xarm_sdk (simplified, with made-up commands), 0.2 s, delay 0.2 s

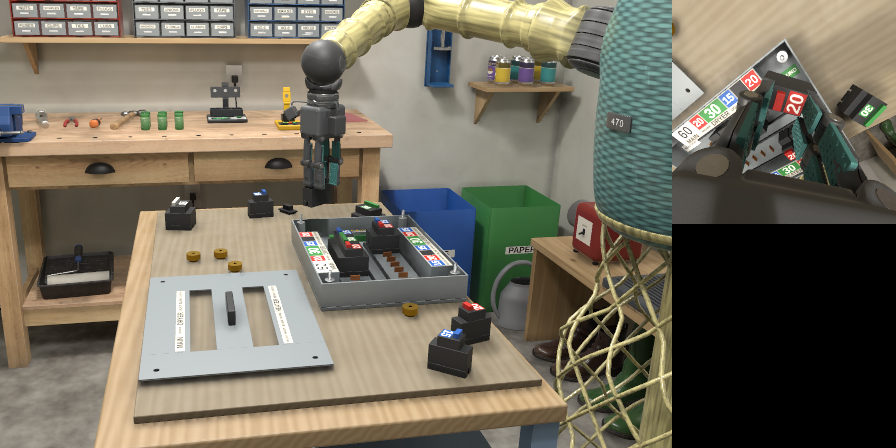R 627 -352 166, 0 0 -100, -86 -51 0, 33. Base. Camera 1054 1020 528, -30 -90 -31, -95 31 2
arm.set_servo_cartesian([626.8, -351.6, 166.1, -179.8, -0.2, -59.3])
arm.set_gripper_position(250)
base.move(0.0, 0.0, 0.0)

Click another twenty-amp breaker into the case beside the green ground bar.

arm.set_servo_cartesian([609.4, -303.8, 163.7, -179.8, -0.3, -91.3])
arm.set_gripper_position(177)
